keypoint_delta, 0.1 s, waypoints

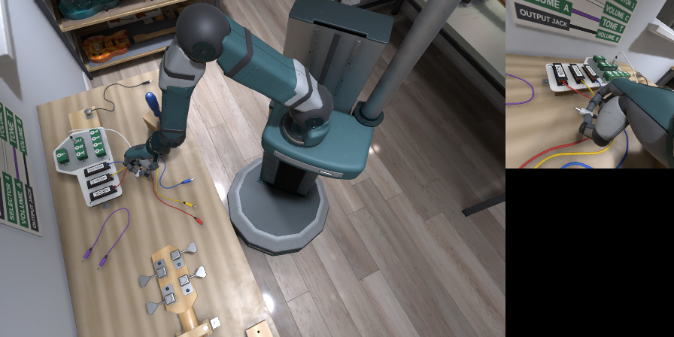R -351 892 395, -17 92 -35, -93 -2 37, 0, tips 18 35 106, 20 54 108, 7 45 64. Base. Camera 1712, 3 90 43, 100 -3 0

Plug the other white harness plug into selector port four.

R484474501501509527491504525t501511494i500491495m500499501 B500500500
